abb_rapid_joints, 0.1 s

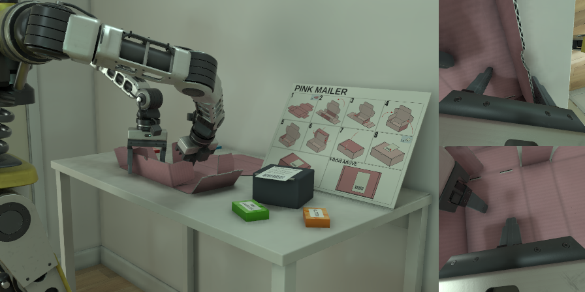R joints 74 21 -106 66 -62 42 -64, 504 -8 818, 0 57 -82, 100 2 2, 0. L joints 86 16 -119 89 -90 63 -46, 409 61 818, -6 4 -100, -87 49 7, 79. Torso joints 446. Base. Camera -326 -1181 1172, 62 76 -19, 78 -63 0
T_ROB_R: MoveAbsJ [73.6,20.8,-105.7,66.5,-62.3,41.8,-63.6], vmax, fine, tool0;
T_ROB_R: g_MoveTo 0.0;
T_ROB_L: MoveAbsJ [86.3,15.8,-119.3,88.8,-90.0,62.9,-46.0], vmax, fine, tool0;
T_ROB_L: g_MoveTo 79.2;
Set_torso [446.0];
Set_base [0.0,0.0,0.0];

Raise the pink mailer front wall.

T_ROB_R: MoveAbsJ [72.7,19.6,-105.8,64.4,-61.9,43.3,-64.6], vmax, fine, tool0;
T_ROB_L: MoveAbsJ [83.8,14.9,-120.1,85.8,-90.8,61.4,-47.8], vmax, fine, tool0;
T_ROB_L: g_MoveTo 80.0;
Set_torso [444.6];
Set_base [0.1,-0.1,0.0];
